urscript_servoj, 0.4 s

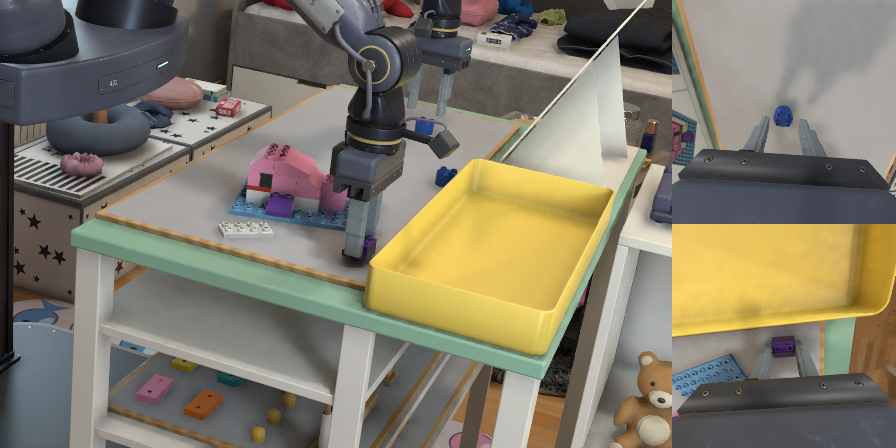R joints -3 67 -21 55 -2 57 -3, 636 -271 34, 0 0 -100, -2 -100 0, 31. L joints 31 52 26 82 -50 55 -79, 538 308 57, 0 0 -100, -99 10 0, 42. Torso joints 534. Base. Camera 1007 -1461 545, -30 88 -37, 92 36 12
servoj([-0.0457, 1.1781, -0.3597, 0.9621, -0.0425, 0.9866, -0.0496]) # right
rq_move(184) # right
servoj([0.5367, 0.9144, 0.4488, 1.4298, -0.8708, 0.9534, -1.3783]) # left
rq_move(159) # left
set_torso([0.534])
set_base([0.000, 0.000, 0.0000])

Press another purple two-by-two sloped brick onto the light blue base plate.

servoj([-0.2023, 1.0028, -0.4299, 1.1698, -0.0111, 0.9924, 0.2287]) # right
rq_move(254) # right
set_base([0.000, 0.000, -0.0001])
